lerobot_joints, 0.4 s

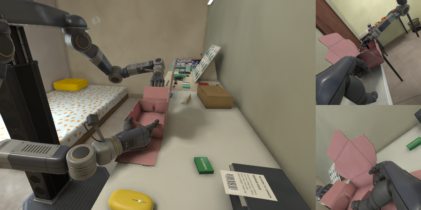R joints 76 32 -89 82 128 -46 -15, 502 -100 863, -2 100 -7, 100 3 9, 56, tips 27 -1 124, 16 96 125, 6 44 73, -10 40 65, -21 39 59. L joints 57 48 -55 72 100 -95 -79, 476 221 848, 3 -41 -91, -10 91 -41, 50, tips 14 -14 124, 21 -79 125, 4 -79 125, -12 -80 122, -28 -82 109. Torso joints 504. Base. Camera 636 -590 1149, -15 91 -39, 99 17 1
{"right_j1.pos": 75.8, "right_j2.pos": 31.7, "right_j3.pos": -88.8, "right_j4.pos": 81.7, "right_j5.pos": 128.3, "right_j6.pos": -46.1, "right_j7.pos": -15.4, "right_grip.pos": 58, "right_thumb_x.pos": 27.3, "right_thumb_y.pos": -1.0, "right_thumb_z.pos": 124.1, "right_index_x.pos": 16.3, "right_index_y.pos": 96.3, "right_index_z.pos": 125.2, "right_middle_x.pos": 6.2, "right_middle_y.pos": 43.6, "right_middle_z.pos": 73.2, "right_ring_x.pos": -9.8, "right_ring_y.pos": 40.4, "right_ring_z.pos": 65.2, "right_little_x.pos": -21.5, "right_little_y.pos": 39.2, "right_little_z.pos": 59.1, "left_j1.pos": 57.4, "left_j2.pos": 47.8, "left_j3.pos": -55.1, "left_j4.pos": 72.3, "left_j5.pos": 100.1, "left_j6.pos": -94.7, "left_j7.pos": -78.8, "left_grip.pos": 52, "left_thumb_x.pos": 14.5, "left_thumb_y.pos": -14.0, "left_thumb_z.pos": 123.9, "left_index_x.pos": 20.6, "left_index_y.pos": -79.2, "left_index_z.pos": 125.3, "left_middle_x.pos": 4.3, "left_middle_y.pos": -79.4, "left_middle_z.pos": 125.2, "left_ring_x.pos": -12.5, "left_ring_y.pos": -79.8, "left_ring_z.pos": 121.7, "left_little_x.pos": -27.7, "left_little_y.pos": -81.8, "left_little_z.pos": 109.1, "t1.pos": 504.5, "forward.pos": 0.0, "left.pos": 0.0, "turn_left.pos": 0.0}

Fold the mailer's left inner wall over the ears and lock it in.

{"right_j1.pos": 75.6, "right_j2.pos": 31.3, "right_j3.pos": -88.6, "right_j4.pos": 80.9, "right_j5.pos": 128.2, "right_j6.pos": -46.5, "right_j7.pos": -16.7, "right_grip.pos": 56, "right_thumb_x.pos": 15.0, "right_thumb_y.pos": -0.3, "right_thumb_z.pos": 124.2, "right_index_x.pos": 14.8, "right_index_y.pos": 94.0, "right_index_z.pos": 125.5, "right_middle_x.pos": 6.2, "right_middle_y.pos": 43.6, "right_middle_z.pos": 72.6, "right_ring_x.pos": -9.8, "right_ring_y.pos": 40.4, "right_ring_z.pos": 65.2, "right_little_x.pos": -21.3, "right_little_y.pos": 39.2, "right_little_z.pos": 59.2, "left_j1.pos": 53.1, "left_j2.pos": 50.2, "left_j3.pos": -54.2, "left_j4.pos": 77.8, "left_j5.pos": 100.9, "left_j6.pos": -91.6, "left_j7.pos": -70.3, "left_grip.pos": 52, "left_thumb_x.pos": 14.5, "left_thumb_y.pos": -14.1, "left_thumb_z.pos": 123.9, "left_index_x.pos": 20.6, "left_index_y.pos": -79.2, "left_index_z.pos": 125.3, "left_middle_x.pos": 4.3, "left_middle_y.pos": -79.5, "left_middle_z.pos": 125.2, "left_ring_x.pos": -12.4, "left_ring_y.pos": -79.7, "left_ring_z.pos": 121.6, "left_little_x.pos": -27.9, "left_little_y.pos": -81.9, "left_little_z.pos": 109.0, "t1.pos": 504.0, "forward.pos": 0.0, "left.pos": 0.0, "turn_left.pos": 0.0}
